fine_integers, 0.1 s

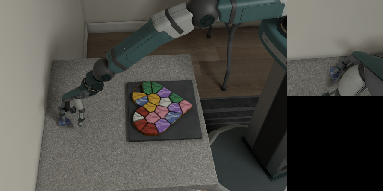R 829 -128 35, 29 42 -86, 61 -77 -18, 38, tips 15 10 124, 16 83 125, 7 44 74. Base. Camera 887 651 1063, -25 -59 -77, -92 39 0
82851,-12818,3508,-26187,-8375,-5958,3788,1510,1048,12440,1631,8280,12525,654,4392,7427,0,0,0

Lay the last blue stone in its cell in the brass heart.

79430,-12676,3106,-26213,-8223,-5880,3764,1509,1006,12439,1499,8277,12524,656,4394,7438,3,0,-1
